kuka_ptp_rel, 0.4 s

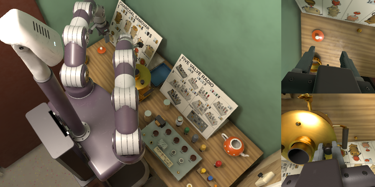R joints -54 57 17 56 0 49 -133, 367 235 241, 0 -1 -100, -13 99 -1, 21. L joints 46 55 30 56 0 39 -46, 403 545 183, 1 0 -100, 0 -100 0, 66. Torso joints 880. Base. Camera -80 -465 1483, 28 37 -88, 78 -62 -2

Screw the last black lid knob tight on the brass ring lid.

R: PTP_REL {A1 0.12, A2 -0.35, A3 0.25, A4 0.34, A5 0.24, A6 -0.44, A7 14.57}
R: GRIP(0.1)
L: PTP_REL {A1 -0.02, A2 -0.09, A3 0.05, A4 0.08, A5 -0.01, A6 -0.05, A7 0.03}
